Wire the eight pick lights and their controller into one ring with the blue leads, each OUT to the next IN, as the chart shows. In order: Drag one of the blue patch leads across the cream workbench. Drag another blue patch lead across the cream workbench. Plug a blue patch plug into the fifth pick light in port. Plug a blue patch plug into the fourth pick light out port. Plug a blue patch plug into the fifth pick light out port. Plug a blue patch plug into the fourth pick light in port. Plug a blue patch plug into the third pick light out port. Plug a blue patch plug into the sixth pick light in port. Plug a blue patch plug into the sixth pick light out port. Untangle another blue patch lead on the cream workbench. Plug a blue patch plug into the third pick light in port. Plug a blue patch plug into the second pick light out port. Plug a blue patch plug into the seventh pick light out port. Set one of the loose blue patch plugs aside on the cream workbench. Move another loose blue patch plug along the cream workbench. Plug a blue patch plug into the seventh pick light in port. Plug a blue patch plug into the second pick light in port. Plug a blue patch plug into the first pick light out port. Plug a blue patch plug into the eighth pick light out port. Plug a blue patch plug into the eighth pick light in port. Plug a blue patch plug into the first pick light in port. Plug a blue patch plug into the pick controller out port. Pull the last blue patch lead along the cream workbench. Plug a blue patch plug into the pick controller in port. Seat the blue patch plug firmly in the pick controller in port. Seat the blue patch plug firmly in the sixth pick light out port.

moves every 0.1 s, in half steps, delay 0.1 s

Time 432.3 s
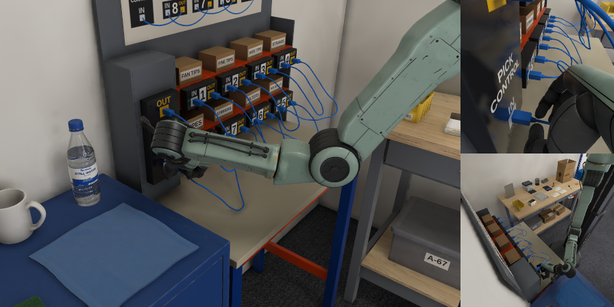C528 R468652503461586534571504571001t522541629i525570631m508552589r486548580e555608449

Rt500502500i500495500
Rt500503500i500495500
Rt500504500i501495499
Rt500504500i500500499
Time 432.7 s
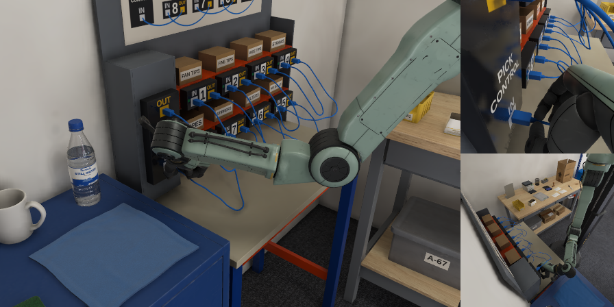C528 R468652503461586534571504571000t522544629i525565631m508552589r486548580e555608449

Rt500504500
Rt500503498i501496498
Rt501507496i502490495m500500497r500500497
Ri502489495m500500496r500500496
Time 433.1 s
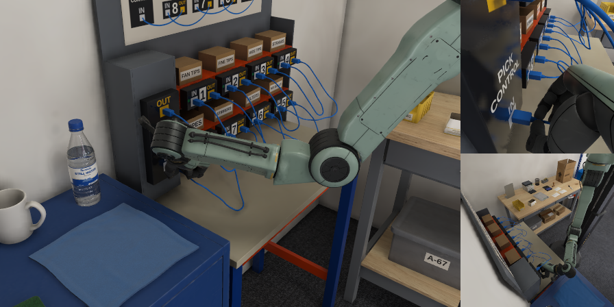C528 R468652503461586534571504571000t522546628i525565631m508552589r486548579e555608449

R493498504t501507496
R485498510i502491495m500500496r500500497
R482498514t502509495i502489494m500500496r500500497
R477500517t503511494i502487493m500500496r500500497
